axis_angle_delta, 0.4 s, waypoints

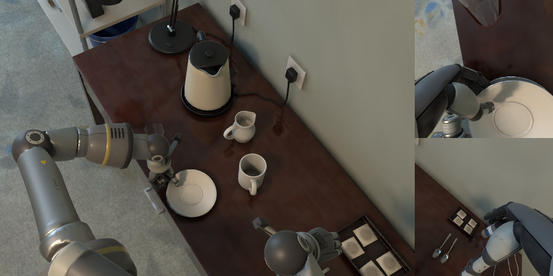R 585 -13 401, 0 0 -100, 100 0 0, 81, tips 13 -10 103, 18 89 104, 3 90 105, -11 90 102, -24 88 86. L 502 417 44, 32 -57 -76, 39 -65 65, 9, tips 13 -31 104, 25 -51 104, 6 -53 103, -9 -36 48, -19 -35 44. Camera 232 -170 1369, 28 43 -86, 85 -53 1

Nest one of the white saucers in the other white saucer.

right position: 0.0 0.0 0.0
left position: 0.1 -0.1 -0.1; rotation: 0.94 0.35 0.00 3.6; gripper: 0.6; thumb: 0.0 -0.1 0.0; index: 0.0 0.2 0.0; middle: 0.0 0.2 0.0; ring: 0.0 0.0 0.0; little: 0.0 0.0 0.0
